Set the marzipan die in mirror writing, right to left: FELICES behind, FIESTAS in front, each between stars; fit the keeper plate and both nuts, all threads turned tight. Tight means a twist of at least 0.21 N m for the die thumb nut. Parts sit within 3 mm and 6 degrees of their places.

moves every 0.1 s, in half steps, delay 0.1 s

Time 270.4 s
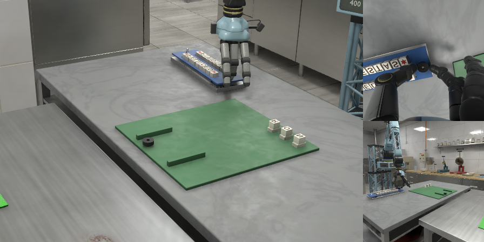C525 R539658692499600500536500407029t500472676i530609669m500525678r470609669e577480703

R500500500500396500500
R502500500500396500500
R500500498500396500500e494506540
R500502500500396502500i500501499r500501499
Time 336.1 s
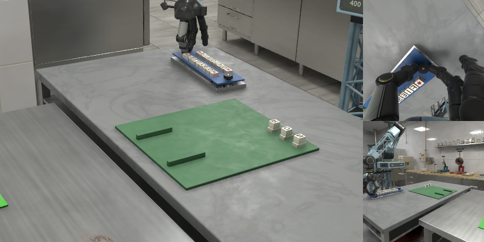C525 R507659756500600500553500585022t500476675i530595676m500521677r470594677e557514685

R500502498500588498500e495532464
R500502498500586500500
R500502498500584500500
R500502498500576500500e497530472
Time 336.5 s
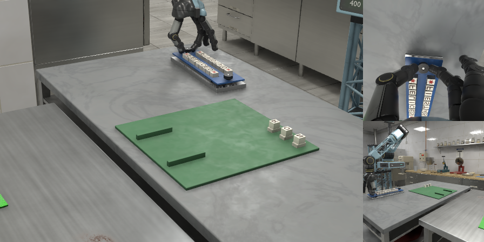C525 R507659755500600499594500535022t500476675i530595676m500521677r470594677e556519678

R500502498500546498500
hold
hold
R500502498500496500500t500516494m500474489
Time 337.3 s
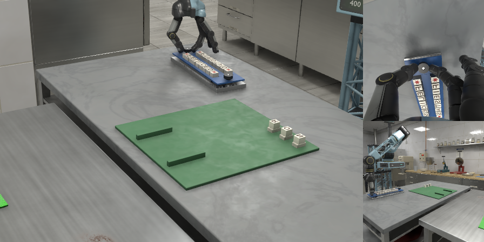C525 R507659755500600500593500538025t500475675i530595676m500523679r470594677e556519677

R500490502500412500500t500499500m500500499
R500494502500410500500t500498500m500500499
R500498502500410500500e506454557
R498500501500410500500t500499500
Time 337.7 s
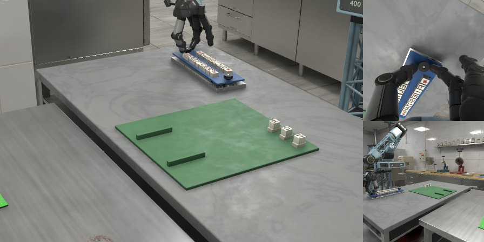C525 R507658755500600500549500587029t500473675i530595676m500525678r470594677e558511686

R498498501498408500500t500501500
R500500498498408500500t500501500i500505497m500501500r500506497
R500500500500408502500i500511494r500511494
R500498500500408502500
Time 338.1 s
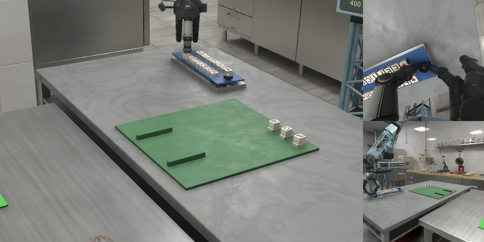C525 R506658755500600500482500598029t500474675i530599674m500526678r470599674e559504697

R502498500500406500500t500499500i500509495r500509495
R500500500500404500500i500510494r500511493
R500500500500400500500t500498500i500511493r500515490e507482547
R500498500500400500500i500511493r500514490
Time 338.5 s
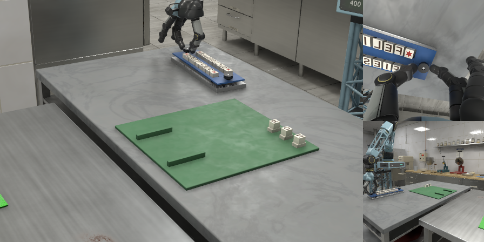C525 R506658755500600500421500561030t500473675i530611667m500526678r470612666e561499708

R500500500500400500500i500509494r500509494
R502500500498398500500i500508494r500505496
R501500502498396500500t500500501i500506495r500503497
R500500500500396500500r500502498
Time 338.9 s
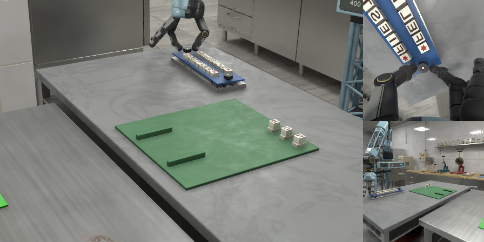C525 R506658756500600500401500488031t500472675i530622659m500526678r470620661e563495720

R500498500500396502500m500501500r500505496
R500500500500394500500r500505496e511492552
R501506502500394500500i500501499r500504496
R500510498500408500500
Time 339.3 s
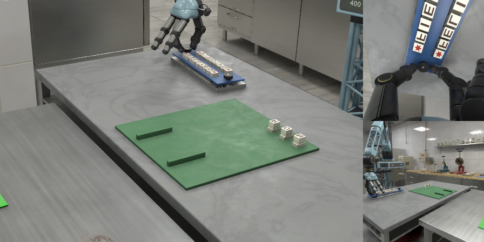C525 R506659756500600500440500420031t500472676i530624658m500526678r470623658e566493731

R500506500498448500500r500502498
Rr500503497
Rt500499500
R502502499r500504496
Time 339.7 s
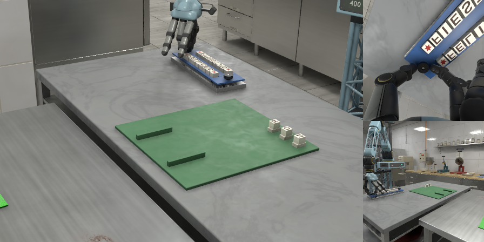C525 R506659756501600500460500408031t500472676i530624657m500527678r470621660e566494735

Rt500503500m500498501r500503497
R500502500t500505500m500496501
R500502502500514500500
R500502500500556500500t500503499m500496499e492504467
R500502498500594500500t500511496i500495504m500483493r500501499
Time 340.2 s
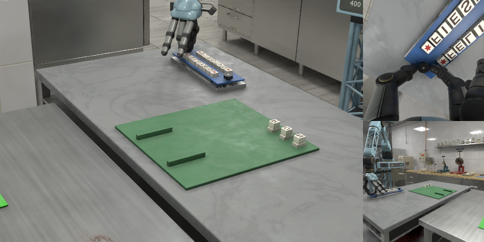C525 R506659756501600500452500412026t500475676i530624657m500524679r470621661e566494733

R500502498500610500500t500518492i500493506m500471487r500497502
R500502498500612500500t500516494i500493506m500477490r500493506
R499502498500610500500i500492506m500478491r500493506
R499500498500608500500t500516494i500492506m500476490r500495504
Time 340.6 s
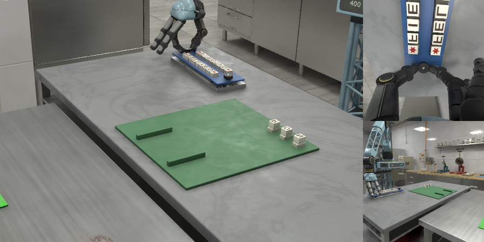C525 R506660756500600500404500473022t500476675i530618662m500521677r470614666e563496721

R499502498500606500500i500492506m500475490r500496503e487518437
R499502498500606500500t500517494i500492505r500497502
R497502497502604500500i500492505
R497502497502602500500t500516494i500492505m500476490r500498501
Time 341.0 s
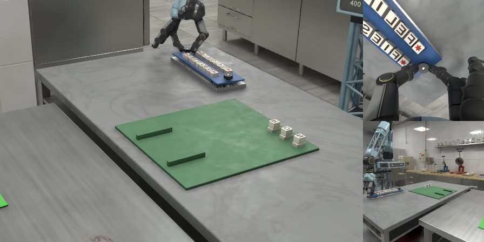C525 R507660756501600499413501550022t500476675i530608669m500521677r470609670e560500708

R497502497500600500500i500492505
R497502497500598500500i500492504m500477491r500498501
R497502497502596500500i500495502r500496502
R497502497502594500500
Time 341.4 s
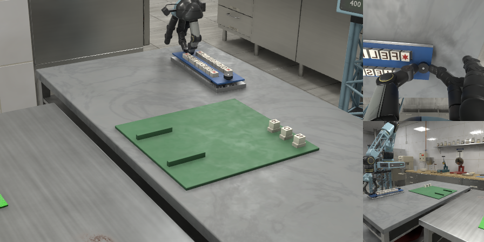C525 R507660756501600499469501595022t500476675i530599675m500521677r470607671e559505698

R497502497502594500500i500497501r500496502e492530450
R497502497500592500500m500476490r500495502
R499502498500590500500e493540445
R499502498502588500500m500476490r500495502
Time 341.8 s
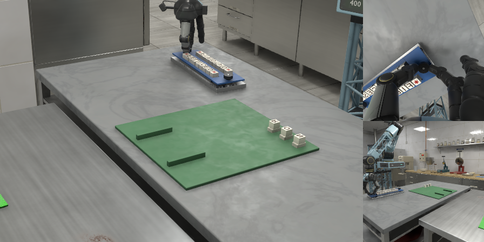C525 R507659755501600499536501593022t500477675i530596676m500522677r470601674e557511688

R499502498502588500500r500495502
R499502498500590500500e495534462
R499502498500588500500
R499502498500586498500
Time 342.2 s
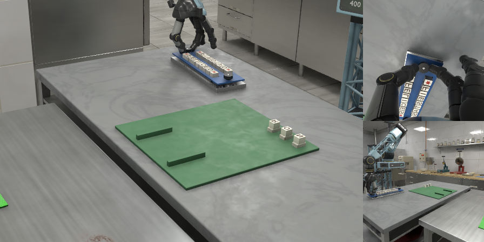C525 R507659755500600499586500551022t500477675i530595676m500522677r470596676e556518680

R500502498500568500500
R500502498500534500500
hold
Rm500475489
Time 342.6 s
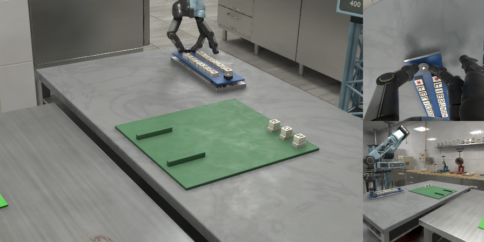C525 R506659755500600500599500515022t500477675i530595676m500522677r470595676e556520677

hold
R500502498500494500500t500508497m500487495
R500500498500480500500t500501500m500499500
R500498498500458498500t500499500m500501500e500492506
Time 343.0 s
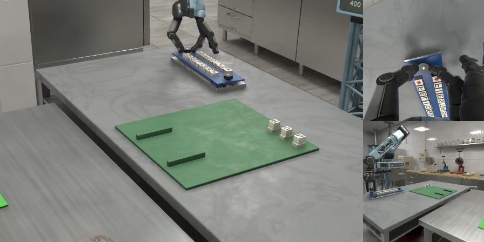C525 R506659755500600500598500522023t500476675i530595676m500522677r470595676e556519678

R500492500500432498500
R500490500500416500500t500499500m500501500
R501492504500410502500e507458545
R500496502500410500500t500499500e507452560
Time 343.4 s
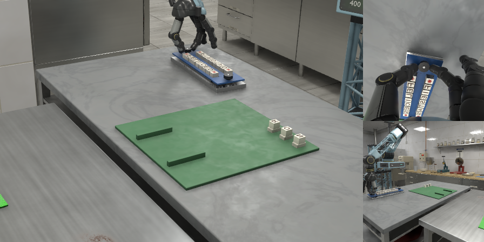C525 R507658755500600500570500572027t500474675i530595676m500525678r470595676e557513684

R498498500500410500500
R498498501500410500500m500500499
R500500500498408500500
R500500500498408500500
